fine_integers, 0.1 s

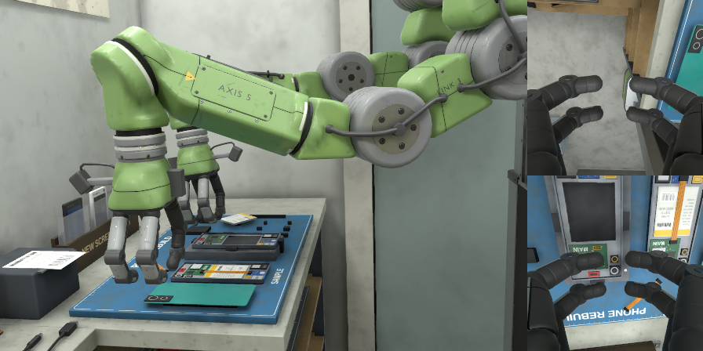R 495 -13 75, -13 10 -99, -1 99 10, 19, tips 18 -18 130, 18 18 131, -18 18 131, -18 -18 131. L 456 334 110, 0 0 -100, 2 -100 0, 25, tips 18 21 130, 18 -20 131, -18 -20 130, -18 21 131. Base. Camera 195 910 349, 19 -96 -19, -98 -19 -5
49528,-1322,7526,192,-30063,-1548,1946,1842,-1791,13036,1842,1756,13090,-1842,1751,13064,-1842,-1795,13064,45636,33442,10952,31404,365,41,2487,1842,2078,13049,1842,-2010,13053,-1842,-2039,13044,-1842,2057,13052,0,0,0

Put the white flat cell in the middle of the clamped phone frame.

49505,-1321,7572,194,-30061,-1549,3702,1842,-3091,14136,1842,3156,14190,-1842,3151,14164,-1842,-3095,14164,45608,33447,10969,31409,365,47,2450,1842,1988,13076,1842,-2023,13025,-1842,-2083,13035,-1842,2054,13039,-3,-1,1
